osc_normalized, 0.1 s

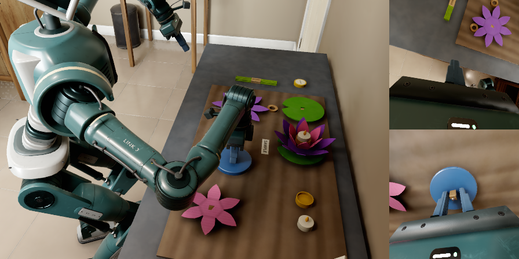R 451 -283 778, -1 0 -100, 47 88 -1, 27. L 449 197 904, 46 -21 -86, -42 -91 0, 0. Base. Camera 126 -909 1472, 23 73 -65, 95 -31 -1

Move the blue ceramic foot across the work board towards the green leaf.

[0.000, 0.000, 0.000, 0.000, 0.000, 0.000, 0.39, 0.000, 0.000, 0.000, 0.000, 0.000, 0.000, 1.00, 0.000, 0.000, 0.000]
